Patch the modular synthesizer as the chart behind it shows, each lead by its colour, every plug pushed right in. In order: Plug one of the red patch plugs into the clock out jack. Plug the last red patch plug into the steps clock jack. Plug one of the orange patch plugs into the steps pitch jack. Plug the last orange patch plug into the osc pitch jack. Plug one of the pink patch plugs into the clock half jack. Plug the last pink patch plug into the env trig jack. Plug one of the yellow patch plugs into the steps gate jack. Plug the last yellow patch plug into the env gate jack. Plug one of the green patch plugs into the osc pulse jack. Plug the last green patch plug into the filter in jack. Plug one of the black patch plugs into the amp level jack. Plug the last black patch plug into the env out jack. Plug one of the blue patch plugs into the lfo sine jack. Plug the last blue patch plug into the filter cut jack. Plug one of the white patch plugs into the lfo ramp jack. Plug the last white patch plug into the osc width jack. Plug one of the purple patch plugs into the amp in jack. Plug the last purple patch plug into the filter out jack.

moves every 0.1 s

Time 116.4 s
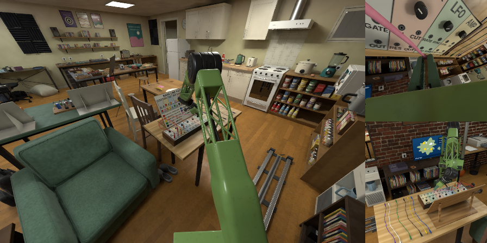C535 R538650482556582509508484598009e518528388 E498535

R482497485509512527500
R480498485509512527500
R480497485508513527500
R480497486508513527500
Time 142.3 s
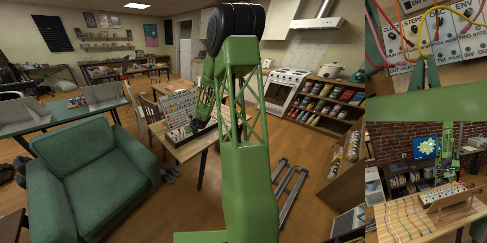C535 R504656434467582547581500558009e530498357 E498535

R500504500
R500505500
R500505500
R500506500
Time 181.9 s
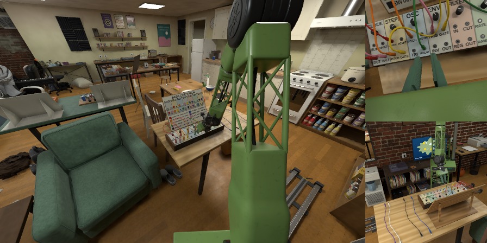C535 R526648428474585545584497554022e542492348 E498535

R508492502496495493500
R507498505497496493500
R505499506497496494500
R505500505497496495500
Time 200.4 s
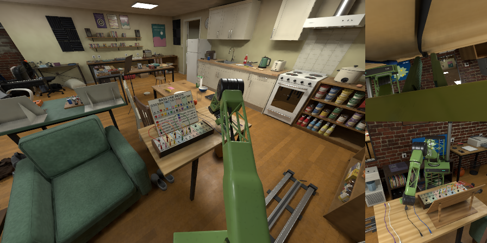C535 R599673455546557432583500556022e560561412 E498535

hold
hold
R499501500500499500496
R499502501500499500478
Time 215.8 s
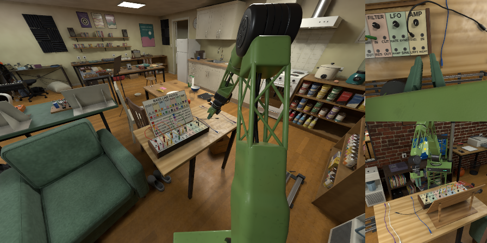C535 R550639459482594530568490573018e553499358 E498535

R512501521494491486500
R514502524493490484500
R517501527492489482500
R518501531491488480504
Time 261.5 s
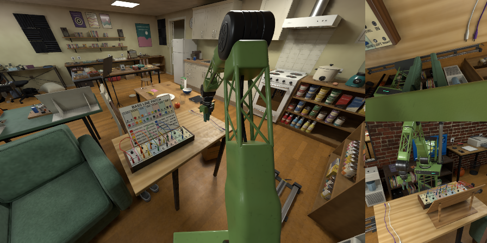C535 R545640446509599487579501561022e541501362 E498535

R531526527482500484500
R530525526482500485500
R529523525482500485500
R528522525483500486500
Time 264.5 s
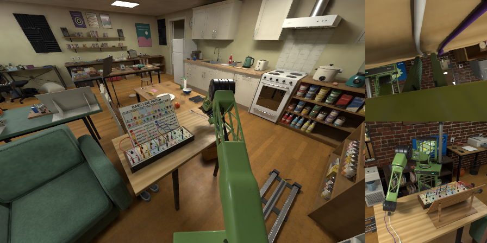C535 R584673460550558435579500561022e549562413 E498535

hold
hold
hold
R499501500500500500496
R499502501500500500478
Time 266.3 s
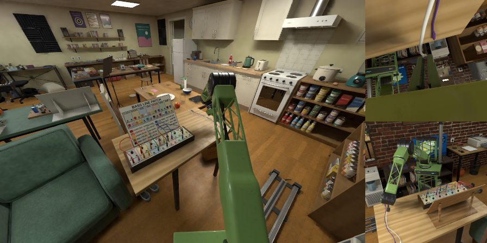C535 R576654471546569444578498562009e545551407 E498535

R469459544516498508500
R467458546517498509500
R467457548518497508500
R468457548518496507500
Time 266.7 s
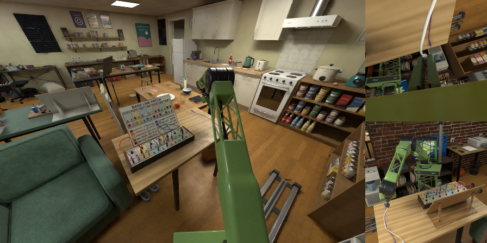C535 R563635491539585465577491564009e540545404 E498535

R468458549519496506500
R468456549520496505500
R468455549520496505500
R468455548520495505500
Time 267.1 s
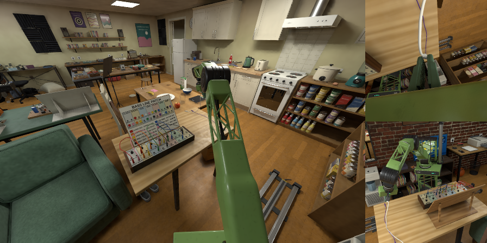C535 R549616513533594493574479564009e534544402 E498535

R472457544520495504500
R476457538519496503500
R481459529516497503500
R485462521514497502500
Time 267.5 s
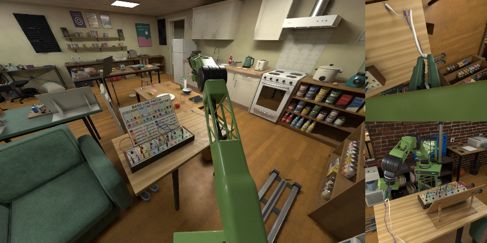C535 R538597529528594519572466561009e530543401 E498535

R490464512512498501500
R495467503510498501500
R501470494508498501500
R506471485505499501500
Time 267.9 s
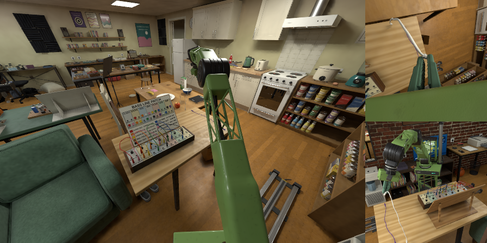C535 R536583531526590534570458558009e530533394 E498535

R511474477502500501500
R516477469500501501500
R521480459498502501500
R525484451495502500500
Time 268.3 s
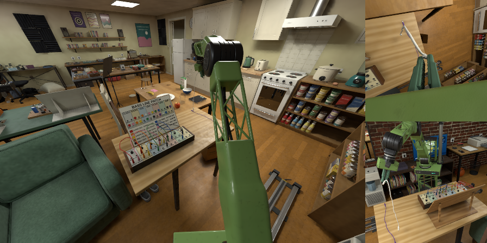C535 R542572517525590535571458556009e534517380 E498535

R530488445492502500500
R533490441491503500500
R532492442491503500500
R530493445492502500500
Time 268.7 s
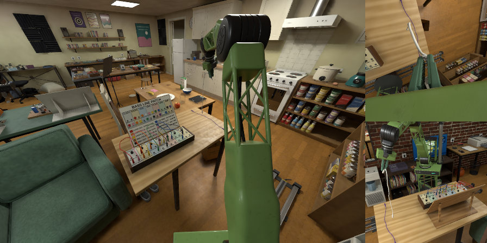C535 R555568493526593525573464558009e541501362 E498535

R527494450492502501500
R525494454492502501500
R521496460493502500500
R519497465495502500500
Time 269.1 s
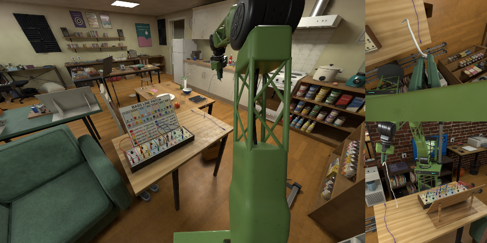C535 R565566474525595516575470559009e545492348 E498535

R516498470495502500500
R514499475496501500500
R511500481497501500500
R509499484497501500500
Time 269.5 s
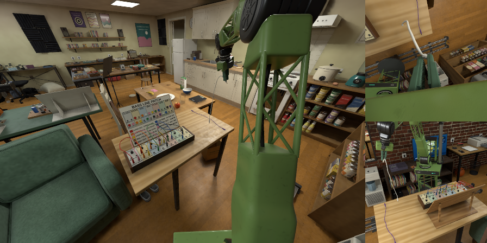C535 R572565462526596509576474559009e548488341 E498535

R505500489
R503501494
R502500497
hold
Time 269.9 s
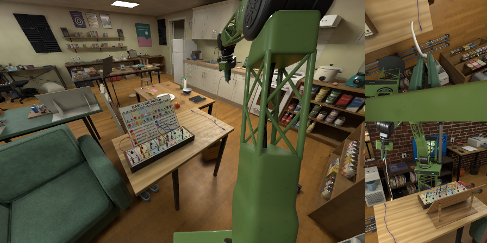C535 R574565458526596507577475559009e549487339 E498535

hold
hold
B499501500
R503500501 B499502501
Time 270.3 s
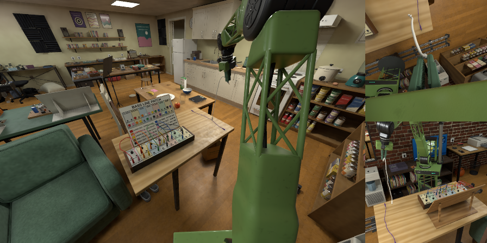C535 R574565458526596507577475559009e548487339 E498535

R506499502500501500500 B498503502
R510500505 B496505503
R514500504 B495507504
R515501505500501500500 B493509504
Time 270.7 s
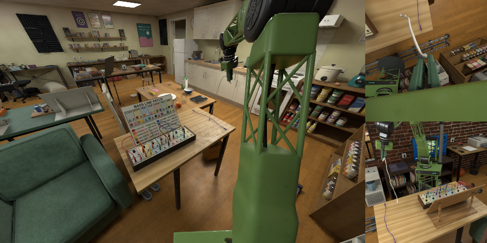C535 R578565459526596507577475559009e550488341 E498535

R519500506 B492510505
R520499507500501500500 B492512506
R521500507500502499500 B492512507
R522501508 B491512507
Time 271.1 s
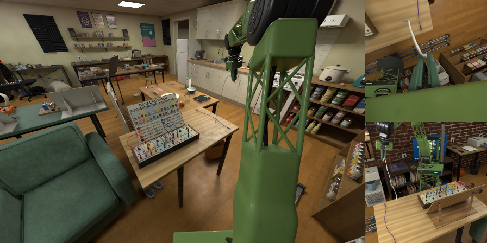C535 R586565461526596506578476557009e553491344 E498535

R523500507500501500500 B491512506
R522500507500501500500 B492512506
R521499506 B493512506
R518500506500501500500 B493511506
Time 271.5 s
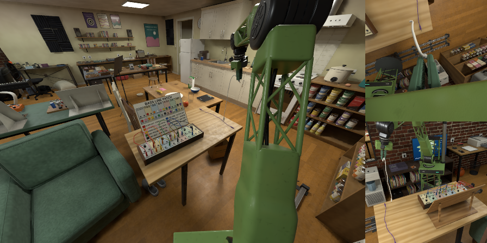C535 R596565465526596506579475556009e559493348 E498535

R517501505 B493509505
R514500503500501500500 B495507504
R510500502 B497506503
R506500502 B497504502
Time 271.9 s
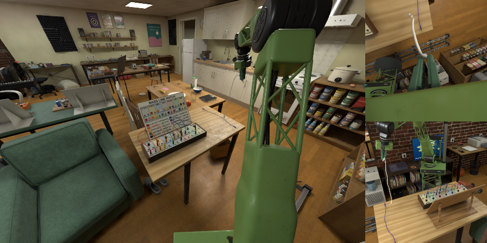C535 R602565466526596505580475555009e562495350 E498535

R504500501
hold
hold
hold
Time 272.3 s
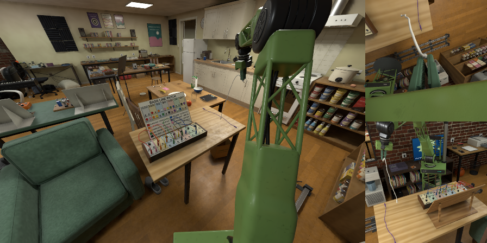C535 R603565467526596505580475555009e562495351 E498535

hold
hold
hold
hold
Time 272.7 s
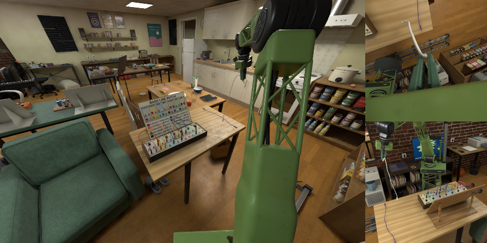C535 R603565467526596505580475555009e562495351 E498535

hold
hold
hold
hold
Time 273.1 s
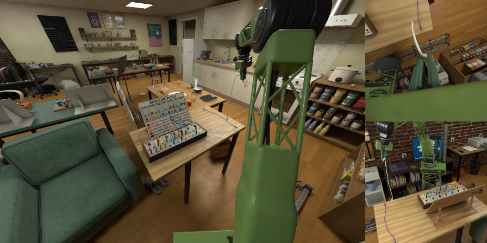C535 R603565467526596505580475555009e562495351 E498535

hold
hold
R499506499
R497515498
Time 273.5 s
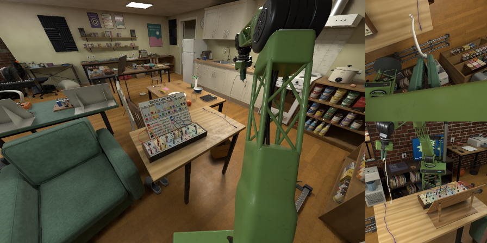C535 R603566467526596505580475555009e562495351 E498535

R494528496
R489539494501500501500
R481544490502500503500
R472544486504499505500
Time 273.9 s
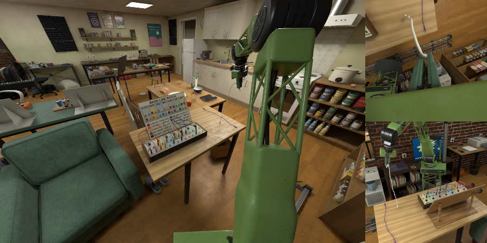C535 R598582464525597506580476554009e560494349 E498535

R464542482505499507500
R458539480506499508500
R453536478507499510500
R450534477508499511500
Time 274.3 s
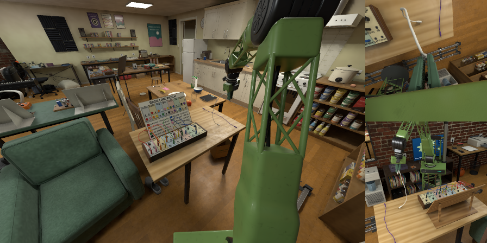C535 R580600456514598516582480554009e555489342 E498535

R449533477508499511500
R449533478508499512500
R448532479508499512500
R450531480508499512500
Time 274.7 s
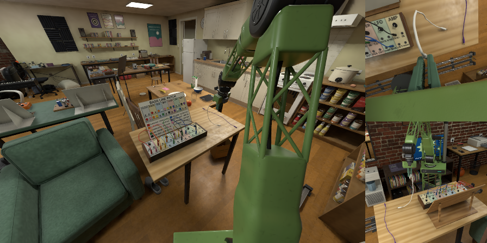C535 R558614446498596528584487552009e550485335 E498535

R455527484507499511500
R464523488506499509500
R468519490506498508500
R473516491505499506500
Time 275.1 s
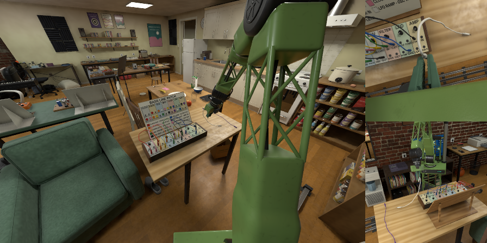C535 R541625440485592537585493553009e546485335 E498535

R478514492504500505500
R480513492503499505500
R482513492503499505500
R483512492503499505500
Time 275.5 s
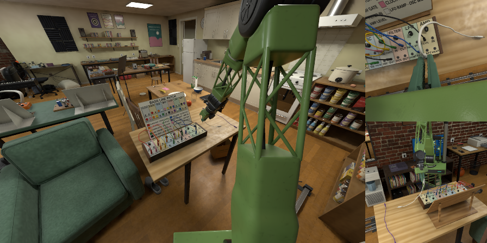C535 R533630437479589542585495553009e544486336 E498535

R484512492503499504500
R486512491503500504500
R487513490503500504500
R488514489502499503500
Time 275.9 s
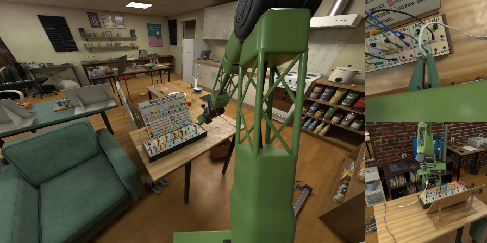C535 R526636432473585546585498553009e542487339 E498535

R487514489502499503500
R490519487502500503500
R495526484502500502500
R497529487501500502500
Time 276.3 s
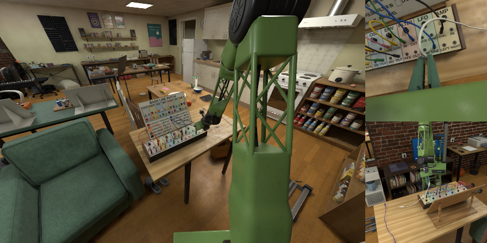C535 R522645427470582548584500554009e541490344 E498535

R494528498
R491525510
R488516517
R488506518
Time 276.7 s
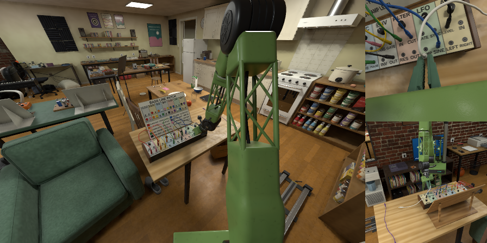C535 R518655429469582548584501553009e539496355 E498535

R491501513
R495500508
R498499504501500500500
hold
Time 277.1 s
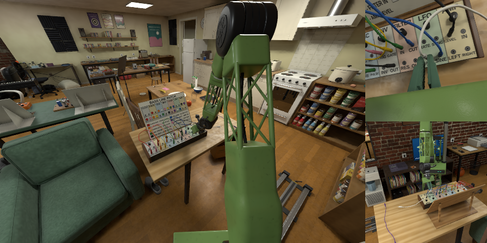C535 R515656434469582549584500554009e537498357 E498535

hold
hold
hold
hold
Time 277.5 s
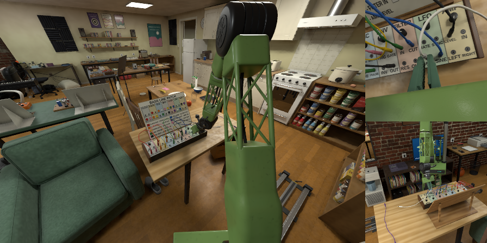C535 R515656434469582549584500554009e537498357 E498535

hold
hold
R500501499
R500503499
